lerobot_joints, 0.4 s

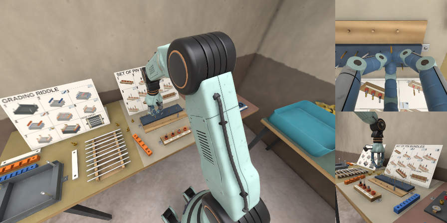R joints 11 21 95 3 55 -62, 487 -96 118, 1 0 -100, 65 76 1, 0, tips 0 -6 146, 8 4 146, -6 3 146. Torso joints 238. Base. Camera 39 160 638, 56 -44 -71, -62 -79 0
{"j1.pos": 11.2, "j2.pos": 20.9, "j3.pos": 94.5, "j4.pos": 2.6, "j5.pos": 54.8, "j6.pos": -62.1, "grip.pos": 0, "thumb_x.pos": 0.0, "thumb_y.pos": -6.4, "thumb_z.pos": 145.9, "index_x.pos": 7.5, "index_y.pos": 4.1, "index_z.pos": 146.2, "middle_x.pos": -6.2, "middle_y.pos": 2.8, "middle_z.pos": 146.4, "t1.pos": 237.5, "forward.pos": 0.0, "left.pos": 0.0, "turn_left.pos": 0.0}

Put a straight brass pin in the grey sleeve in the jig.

{"j1.pos": 19.0, "j2.pos": 12.0, "j3.pos": 110.1, "j4.pos": 4.3, "j5.pos": 48.9, "j6.pos": -71.2, "grip.pos": 0, "thumb_x.pos": 0.0, "thumb_y.pos": -1.8, "thumb_z.pos": 143.3, "index_x.pos": -0.1, "index_y.pos": 0.3, "index_z.pos": 141.8, "middle_x.pos": 1.3, "middle_y.pos": -0.4, "middle_z.pos": 141.7, "t1.pos": 237.5, "forward.pos": 0.0, "left.pos": 0.0, "turn_left.pos": 0.0}
